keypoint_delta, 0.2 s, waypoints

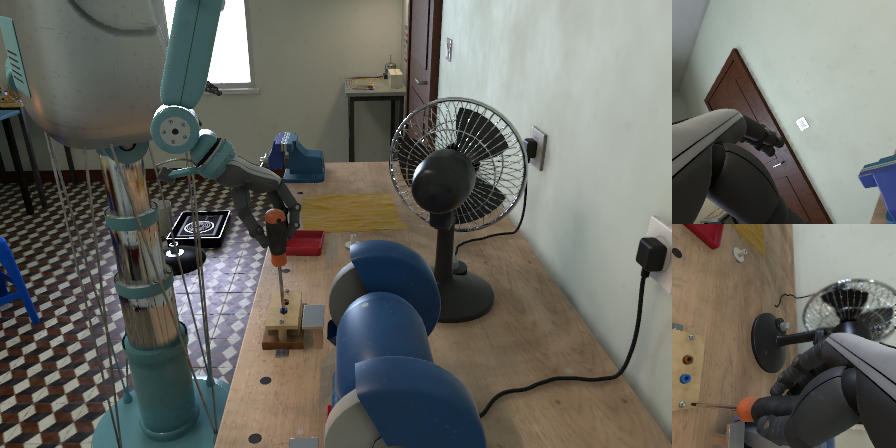R -105 366 785, 32 88 -35, 73 1 68, 22, tips 17 28 124, 22 64 125, 4 65 125. L -408 353 1714, 70 67 25, -50 71 -49, 96, tips 15 12 123, 21 -106 124, 4 -106 125. Base. Camera 577, -1 41 91, 100 2 0

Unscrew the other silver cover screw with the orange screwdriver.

R526500514458500495450500454t502520494i498488497m500493498 L500500500 B500500500
